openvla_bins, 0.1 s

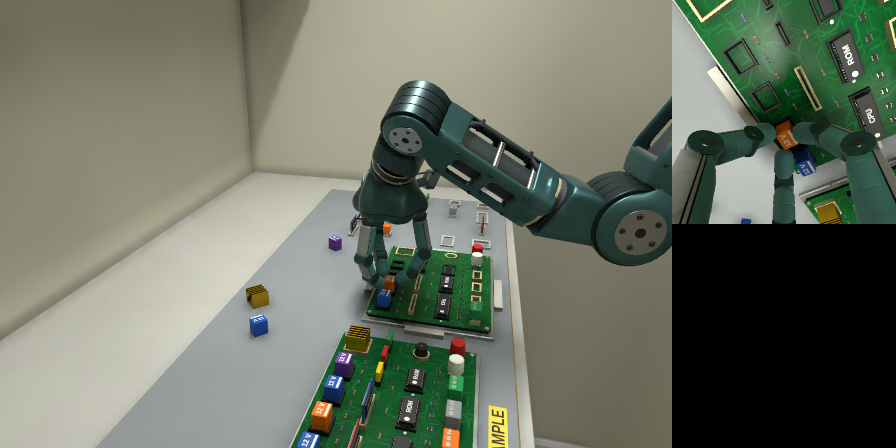R 72 71 710, 1 92 38, 26 37 -89, 19, tips 0 -18 151, 16 9 152, -15 9 152. Base. Camera 388, 0 -92 -38

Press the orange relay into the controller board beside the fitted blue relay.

123 119 137 128 138 132 29 128 128 128 128 128 128 128 128 128 128 128 128
